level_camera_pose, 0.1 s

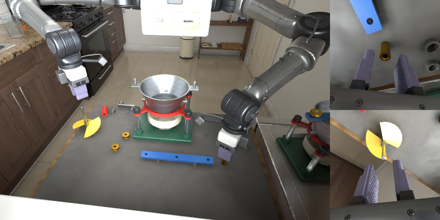R -295 368 580, 1 100 0, 67 0 -74, 26. L 194 479 413, 0 100 0, 60 0 80, 34. Base. Camera 549, 0 61 79, 100 0 0
R426592395501600500567500426026 L549620353500600500560500580034 B500500500

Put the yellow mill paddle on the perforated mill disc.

R424599395499600499563500422026
